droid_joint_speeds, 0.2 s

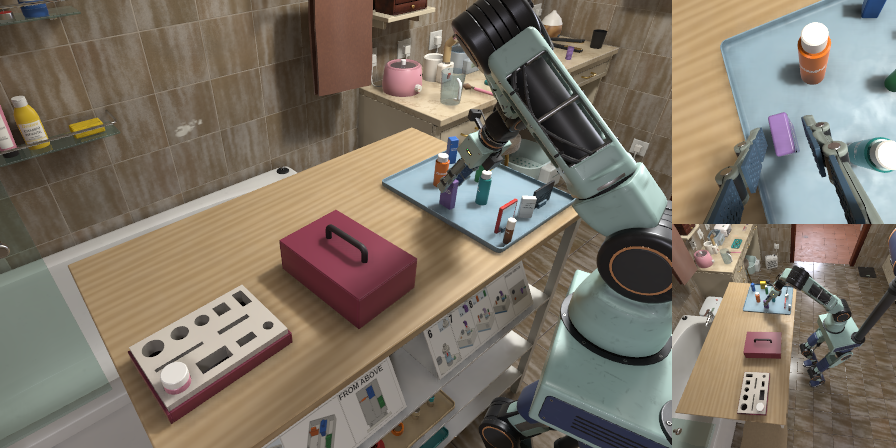R joints 8 47 -57 116 -84 -47 -100, 426 -400 83, 46 -21 -86, -43 -90 -1, 45. Torso joints 383. Base. Camera 126 610 706, 44 -67 -60, -85 -53 -3

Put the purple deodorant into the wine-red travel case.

[0.01, 0.00, 0.00, -0.01, 0.00, 0.00, 0.00, 0.92, 0.000, 0.000, 0.000, 0.00]
